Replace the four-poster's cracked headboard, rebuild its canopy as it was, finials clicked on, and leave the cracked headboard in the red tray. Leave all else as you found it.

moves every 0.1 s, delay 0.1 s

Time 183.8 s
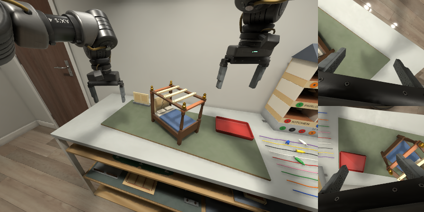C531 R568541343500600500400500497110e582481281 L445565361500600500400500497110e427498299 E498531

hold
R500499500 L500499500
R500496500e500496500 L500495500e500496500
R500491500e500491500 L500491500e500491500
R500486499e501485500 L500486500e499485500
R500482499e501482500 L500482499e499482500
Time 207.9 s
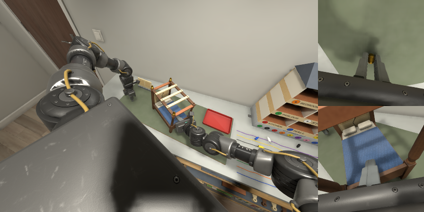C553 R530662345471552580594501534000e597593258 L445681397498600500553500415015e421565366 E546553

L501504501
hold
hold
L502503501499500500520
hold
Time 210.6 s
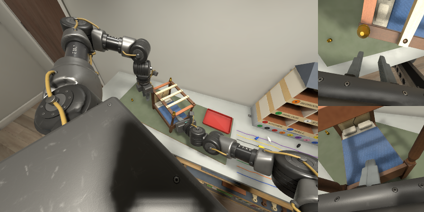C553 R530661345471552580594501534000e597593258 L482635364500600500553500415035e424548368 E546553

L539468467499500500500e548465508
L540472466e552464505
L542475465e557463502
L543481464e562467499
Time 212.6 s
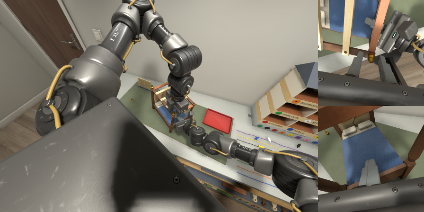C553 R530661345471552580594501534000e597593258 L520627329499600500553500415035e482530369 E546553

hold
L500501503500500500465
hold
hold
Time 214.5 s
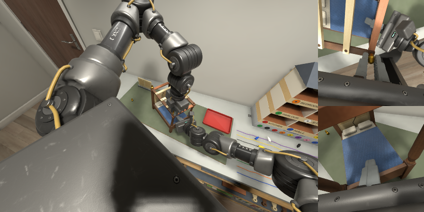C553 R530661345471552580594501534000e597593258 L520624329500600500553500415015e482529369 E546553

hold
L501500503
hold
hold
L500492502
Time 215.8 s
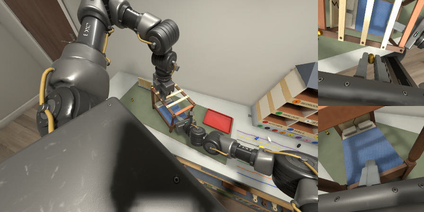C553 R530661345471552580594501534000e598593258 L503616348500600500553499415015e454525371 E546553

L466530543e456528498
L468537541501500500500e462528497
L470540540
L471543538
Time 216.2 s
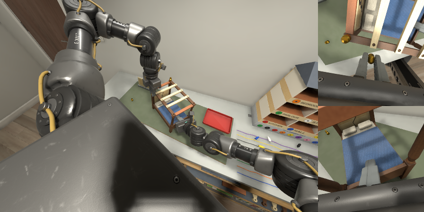C553 R530661345471552580594501534000e597593258 L489627364500600500553500415015e435535370 E546553

L471543538
L471543537e478527495
L471543538500500499500e480529494
L470543538
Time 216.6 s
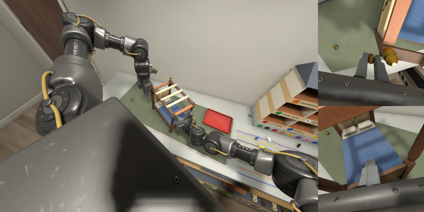C553 R530661345471552580594501534000e597593258 L477643377500600500553500415015e425546369 E546553

L470543538
L471543538
L472543538501500500500e501521499
L474544536e506522501
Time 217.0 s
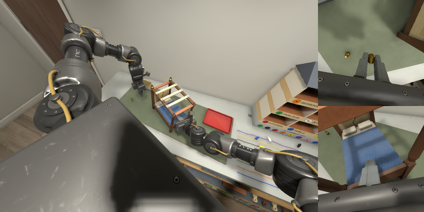C553 R530660345471552580594501534000e598593258 L465659391501600499553499415015e421553367 E546553

L475545533e512521503
L482543526
L489539518
L497528509
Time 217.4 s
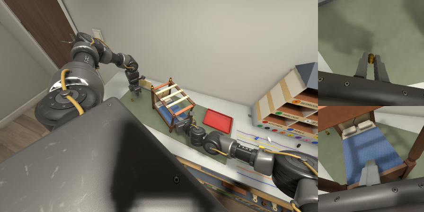C553 R530661345471552580594501534000e597593258 L456675402501600500553499415015e426562368 E546553

L500518504
L502509502
hold
hold
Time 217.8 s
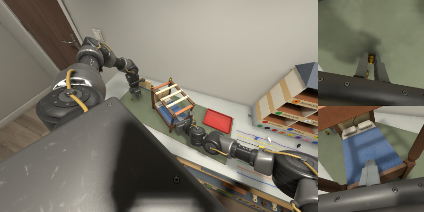C553 R530661345471552580594501534000e597593258 L455681403501600500553500415015e429567369 E546553

hold
hold
hold
L502502501
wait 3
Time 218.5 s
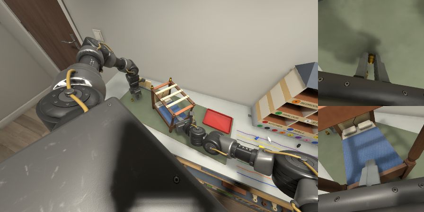C553 R530661345471552580594501534000e597593258 L456681403501600501553500415015e429567369 E546553

L501502502500500500520
hold
hold
L500502502
hold
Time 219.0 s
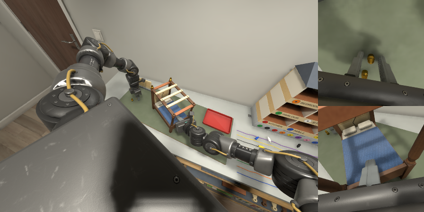C553 R530661345471552580594501534000e597593258 L456681403501600501553500415035e429567369 E546553

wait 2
R502512498 L501496502
R502507498 L501490502
R502501499 L501482502
R502496499 L502476501
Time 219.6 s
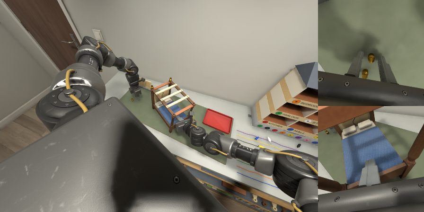C553 R530661345471553579594501534000e598592258 L455680403501600501553500415035e428566368 E546553

R503492494 L511466499
R505488488 L521458497
R508483477 L533453496
R511479470 L539452495
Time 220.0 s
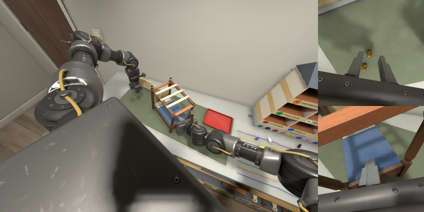C553 R532658342472556578594500534000e600589256 L459667402501600501553500415035e424560367 E546553

R511480472e519491490 L543453495e518479507
R508485480e517487492 L543454495499501501500
R503484490500499500500e510487497 L542455496
R500478496500498500500e509484499 L542454496
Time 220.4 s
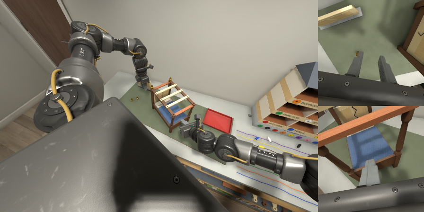C553 R535651332472556578594500534000e608585252 L474649401501600501552500415035e429552369 E546553

R499464500501497500500e510473502 L542455495
R499450500502495501500e512462503 L543454495e532473505
R499440501503494501500 L544455495e536467503
R497438503502494501500 L545458495e541465501
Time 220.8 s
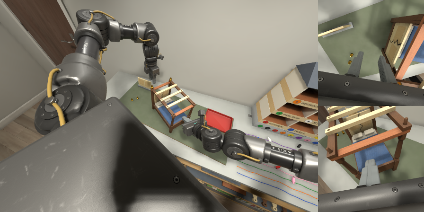C553 R535638331468555578593500537000e613575252 L491631399501600500552500415035e440543371 E546553

R493442512502495501500 L550468494
R488451523502495502500 L552479494
R480472538502494502500 L546491495
R475490550503494501500 L535499498
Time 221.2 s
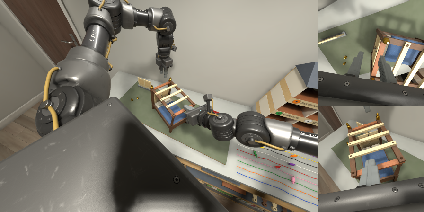C553 R533618334463552577590500543000e614558256 L507618397500600500552500415035e456533372 E546553

R472504556503495501500 L520506499
R473506553503495501500e460514527 L509508500500500500500
R478505542502496501500e466509521
R485503528502497501500 L500502499500500500500
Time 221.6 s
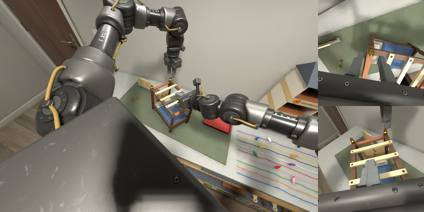C553 R522614355455549575586501551000e601560265 L519619396500600500552500415035e465533372 E546553

R494503513
hold
R501500500
hold
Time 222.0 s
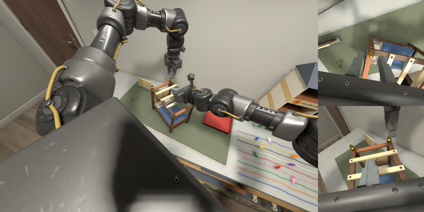C553 R519615362453547575585501553000e595562269 L519619396500600500552500415035e466533372 E546553

hold
hold
hold
L499498498
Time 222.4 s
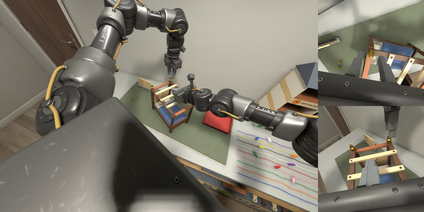C553 R519615362453547575585500553000e595562269 L519619396500600500552500415035e466533372 E546553

hold
L499498498
hold
hold
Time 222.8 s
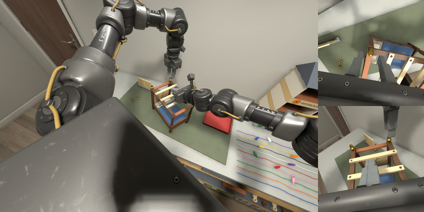C553 R519615362453547575585501553000e594562269 L519619396500600500552500415035e465533372 E546553

hold
R500506500
R500512500
R499517499
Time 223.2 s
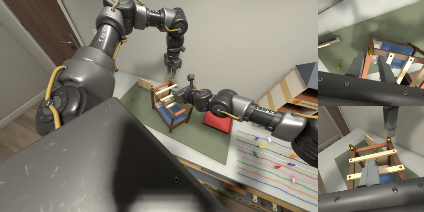C553 R519617363453547575585501553000e594562269 L519619396500600500552500415035e465533372 E546553

R499517500
R500515500 L500500500
R500512499
R501511499
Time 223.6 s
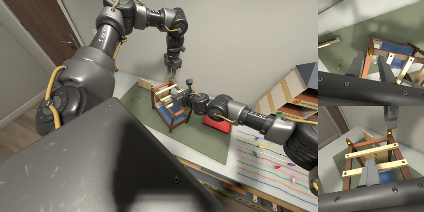C553 R518623362453547575585501553000e593567269 L519619396500600500552500415035e465533372 E546553

R500511500
R500514499
R501517499
hold
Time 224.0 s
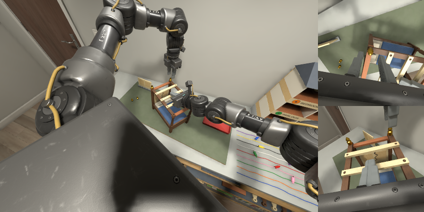C553 R518624363452545576585501553000e593570269 L519619396500600500552500415035e466533373 E546553

hold
hold
R501517500
hold
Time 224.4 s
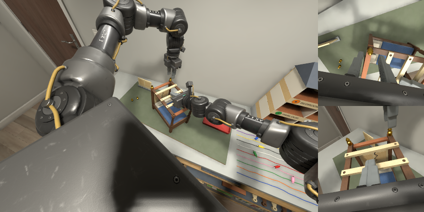C553 R518624364452543576585500553000e593571269 L519619396500600500552500415035e466533373 E546553

hold
hold
L501502504
L502503505
hold
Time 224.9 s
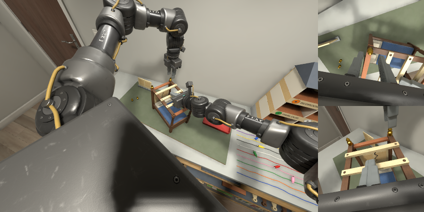C553 R518624364452543577585500553000e593571269 L519619396500600500552500415035e466533373 E546553

hold
hold
L499511503
L498520503
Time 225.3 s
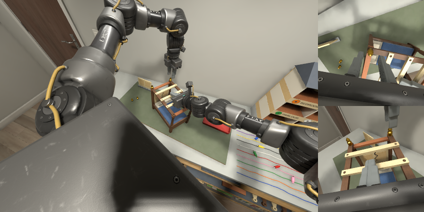C553 R518624364452543577585500553000e593571269 L519619397500600500552500415035e466533373 E546553

L498525503499500501500
L500522503
L501514503
hold
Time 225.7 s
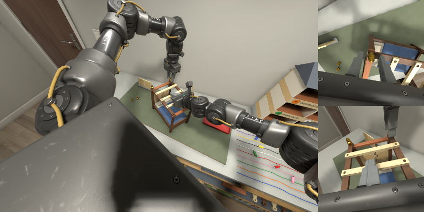C553 R518624363452543577585500553000e593571269 L519627397499600499552500415035e467537373 E546553

hold
L500501502500500500465
hold
L501502503
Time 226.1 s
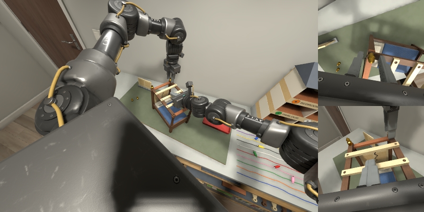C553 R518624364452543577585500553000e593571269 L519627397499600500552500415035e467538374 E546553

hold
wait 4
L501500503
L501497503
L501494503
